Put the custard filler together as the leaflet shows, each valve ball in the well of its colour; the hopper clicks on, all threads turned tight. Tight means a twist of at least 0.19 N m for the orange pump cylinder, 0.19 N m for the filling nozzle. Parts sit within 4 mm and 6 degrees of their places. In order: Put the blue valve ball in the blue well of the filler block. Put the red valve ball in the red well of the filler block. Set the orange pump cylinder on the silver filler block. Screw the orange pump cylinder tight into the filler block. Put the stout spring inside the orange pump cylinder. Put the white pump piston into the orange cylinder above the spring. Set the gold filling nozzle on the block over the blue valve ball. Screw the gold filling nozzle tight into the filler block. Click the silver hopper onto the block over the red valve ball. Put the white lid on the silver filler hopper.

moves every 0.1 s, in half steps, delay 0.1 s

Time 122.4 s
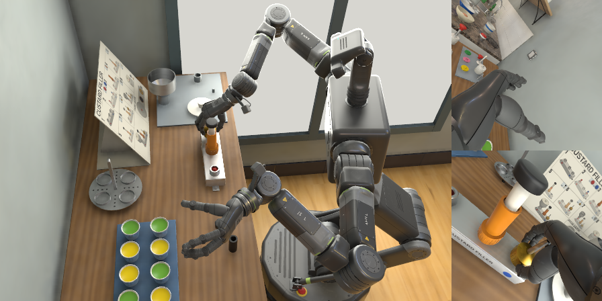C548 R490811559486599498401486491040t515519624i524574625m506574625r490542556l478542551e547742632 L481728399400498491491498600096t515512623i521394624m504394625r487393622l472396602e585761391

R500498500501602501500e432492397
R500498500500602500500
R501496501501596499500t502514498i499492499m501492498r500501500e450506400
R501498501501564499500t501505500i500498500m500498500
Rt500500499i500501500m500501500r500499500
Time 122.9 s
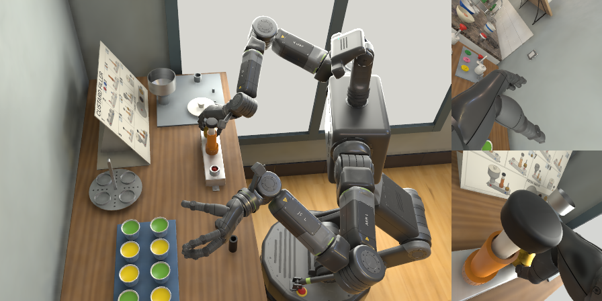C548 R490811559489599509425486565040t514518624i524574625m506574625r490542556l478542551e535742610 L481728399400498491491497600096t515512623i521394624m504394625r487393622l472396602e586761391

Rt500499500i500502500m499502500r500499500
Rt501499500i500503500m500502500
Rt501499500i500503500m500503500
Rt501496500i500505500m500505500r500500501l500499501
Rm500504500r500498503
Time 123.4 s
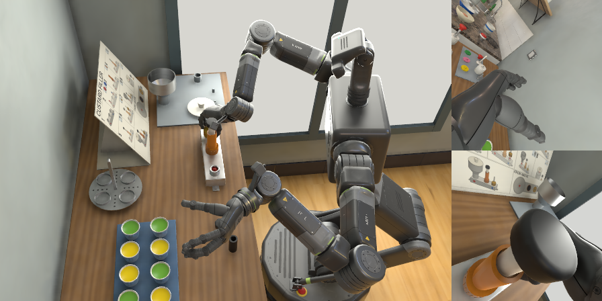C548 R490811559490599510430486570047t515515624i524578625m506578625r490542556l478542551e535742609 L481728399400498491491498600096t515512623i521394624m504394625r487393622l472396602e586761391

Rr500499506l501498505
R503498503500480500500m501501500r500499504l501499503
R503498503500444500500r500500503l501499506
R504496504500414500500r500500502l500499504e544490582
R505496506500402500500i499500500l500499504
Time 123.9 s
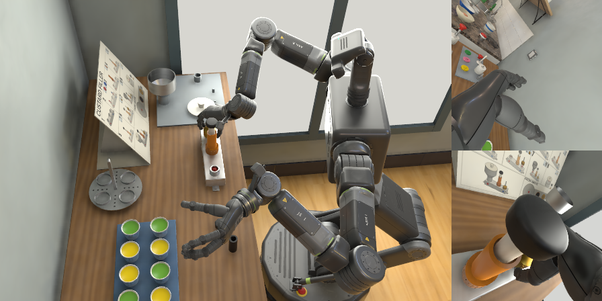C548 R490811559488599508415486551053t515512624i524581625m506581625r491540562l479540556e536742614 L481728399400498491491497600096t515512623i521394624m504394625r487393622l472396602e586761391

R505498506500400500500r500500502l500500502e563502600
R504498504499400501500r500500502e566508591
R503498503497402500500
R503500503499402499500r499500502e555500558
R500498503499412501500e539476529
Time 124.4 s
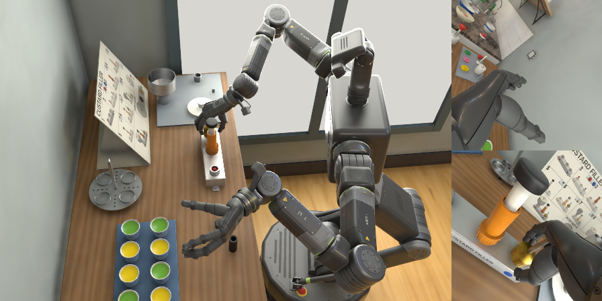C548 R491811560488599496408487464053t515512624i523581625m507581625r490540565l479539559e553742639 L481728399400498491491498600096t515512623i521394624m504394625r487393622l472396602e586761391

R498496504499430501500
R498494504497446500500
R497496503497454500500e505508509
R497496503499454501500e500552521
R498500504500448500500e494594527
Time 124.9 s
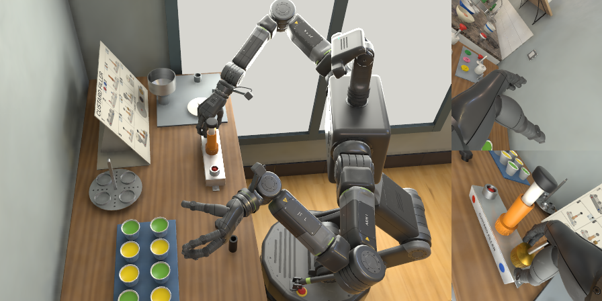C548 R490811560491599490436486425053t515512624i523581625m507581625r490540566l478539559e556742641 L481728399400498491491497600096t515512623i521394624m504394625r487393622l472396602e585761391

R500498506500440500500e490602519
R501500504500436500500e479600500
R501498501499424501500
R500500500499410501500
R497496500499402501500
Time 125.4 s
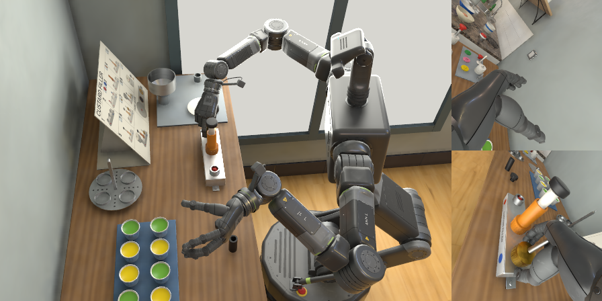C548 R490811560498599487481487403053t515512624i523581625m507581625r490540566l478539559e552760642 L481728399400498491491498600096t515512623i521394624m504394625r487393622l472396602e585761391

R499498499500398500500e430518413
R500498500500400500500
R500498500501398501500t500503500i500498500m500498500
R500498500501400501500t500506500i500495500m500495500e437494376
R500498500501404501500
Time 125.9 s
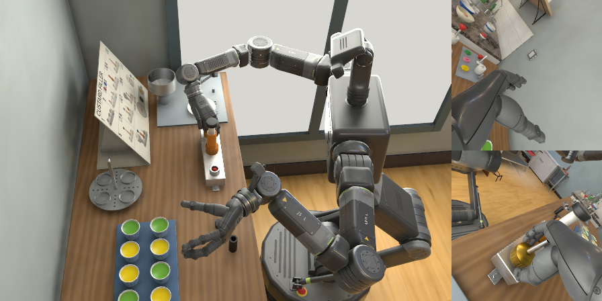C548 R490811560509599489567485427049t515514624i523579625m507579625r490540566l478539559e534766615 L481728399400498491491498600096t515512623i521394624m504394625r487393622l472396602e585761391

R501496501503434500500t500504500i500495500m500495500
R503498503504466502500t500499500i500495500m500495500
R503498503504490502500i500495500m500495500
Rt500503500i500499500m500499500
Rt500512499i500497499m500497499r500500498l500500498
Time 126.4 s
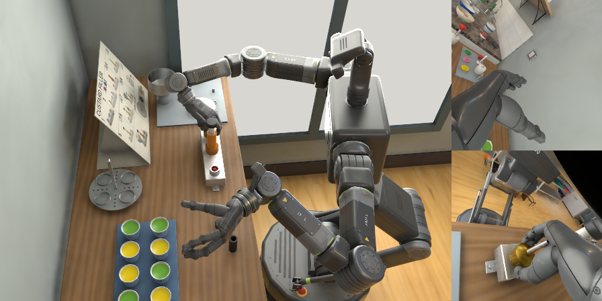C548 R490810559512599493586486450044t515515624i523574626m506574626r490540566l478539559e530765603 L481727399400498491491498600096t515512623i521394624m504394625r487393622l472396602e585761391

R500498503500504500500t501519497i499494499m500494498r500500497
R503498503500534500500t501519496i499492498m500492497l501500497
R504498504500570500500t501519496i499489498m499489497r500500497e532502592
R504498504500596500500r500500497l501501498
R504498504500602500500l501501498
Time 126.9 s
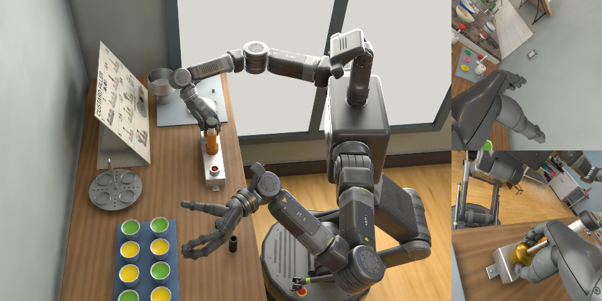C548 R490811560509599490561487422040t515519624i524574625m506574625r490540562l479540556e535766618 L481728399400498491491498600096t515512623i521394624m504394625r487393622l472396602e585761391

R505498503499602501500m500489497r500500497l500500498e569496613
R504498502499600501500l500500498
R503498503499602501500t502519496r500501497l500500498e572470586
R503498503499600501500
R504498502499588501500t503519496r500501498l500501498
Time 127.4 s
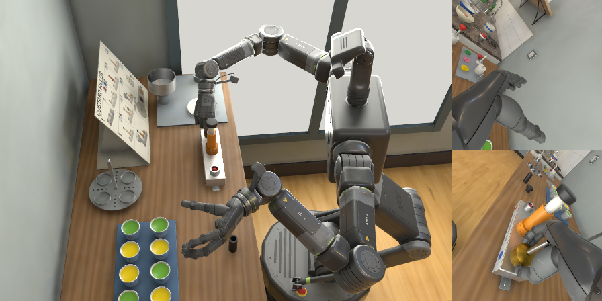C548 R490811560498599487481487403040t515519624i524574625m506574625r490541558l478540553e551761640 L481727399400498491491498600096t515512623i521394624m504394625r487393622l472396602e586761391

R504498502499574501500e533442524
R503498503499564501500
R503498503500560500500r500501499l500501499e512428495
R504498502499556499500e505430485
R504498502499554499500
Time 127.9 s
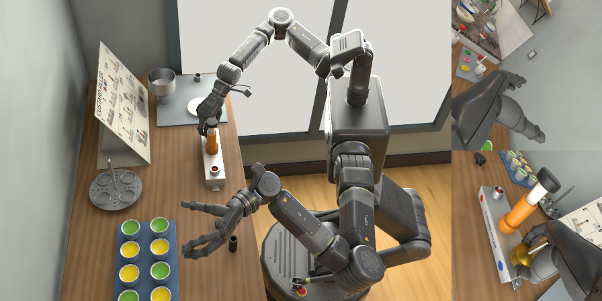C548 R490811560491599491433487427040t516519624i524574625m506574625r490542556l478542551e556746643 L481727399400498491491498600096t515512623i521394624m504394625r487393622l472396602e586761391

R504500502500554500500r500502499
R504500502500564500500
R503500500500576500500
R503498500500586500500e456504457
R503498500500596500500
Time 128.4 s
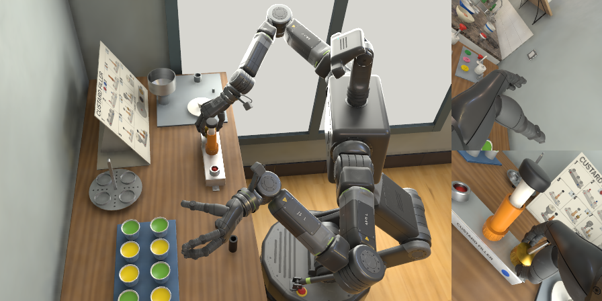C548 R490811560487599496404487475040t515519624i524574625m506574625r490543555l478542551e552744638 L481728399400498491491498600096t515512623i521394624m504394625r487393622l472396602e585761391

R501498499501600501500e433486413
R501498499501602501500
R501498499501602501500
R500498500500602500500e443506395
R501498501501582499500t501510499i499495499m500495499
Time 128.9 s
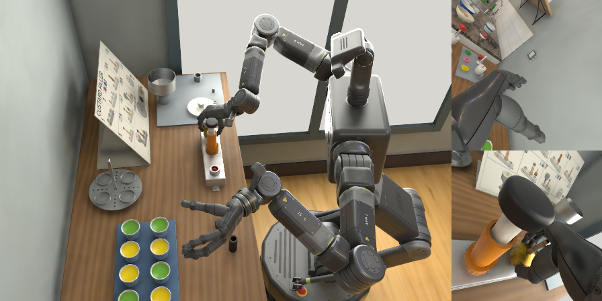C548 R490811559487599506413486547040t516518624i524574625m506574625r490543555l478542551e539743620 L481728399400498491491497600096t515512623i521394624m504394625r487393622l472396602e585761391

R503498500501546499500t500501500i500501500m500501500
Rt500499500
Rt501499500i500502500m500502500
R503498503t501498500i500502500m500502500
Rt500498500i500503500m500503500
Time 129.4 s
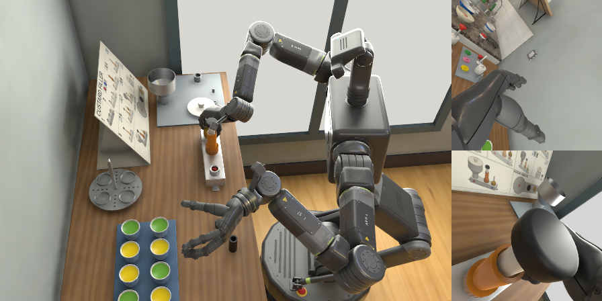C548 R490811559490599510430486570045t515516624i524576625m506576626r490543555l478542551e535744610 L481727399400498491491498600096t515512623i521394624m504394625r487393622l472396602e585761391

Rt500495500i500505500m500505500r500498504l501498502
Rt500497500l500499503
Rr500498507l501498506
R504498502500492500500l500499504
R503498503500458500500
R503498503500424500500r500500502l500500502
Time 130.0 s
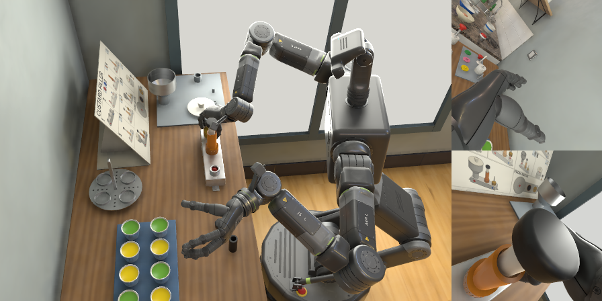C548 R490811559490599509427486567054t516512624i524581625m506581626r490541563l478540556e536744612 L481728399400498491491498600096t515512623i521394624m504394625r487393622l472396602e585761391

R505498506500406500500r500500502e550490592
R505498506500400500500t499501500e561496598
R504496504499398501500r500500502l501500501e566504597
R501498504499400501500
R501498504500402500500l500500501
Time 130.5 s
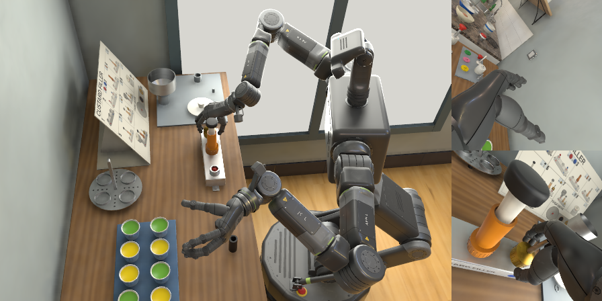C548 R490811560487599501401487503053t515513624i524581625m506581626r490541565l478540558e546743631 L481727399400498491491498600096t515512623i521394624m504394625r487393622l472396602e585761391

R501500504499406499500l500499501e547482541
R500496503497422500500
R498494504497440503500
R498496504499450501500
R496496504499452501500e502532514
